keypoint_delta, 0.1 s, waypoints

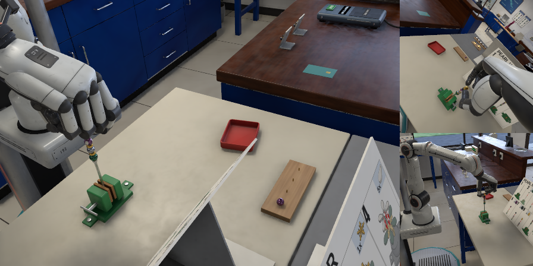R -238 390 519, -1 100 2, 99 1 -16, 6, tips 24 47 154, 25 87 157, 9 61 105, -14 57 94, -31 55 84. Camera 579, -5 61 79, 100 8 0

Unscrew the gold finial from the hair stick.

R497500502503500510501500482t500499500i500499500m500500500l500500500
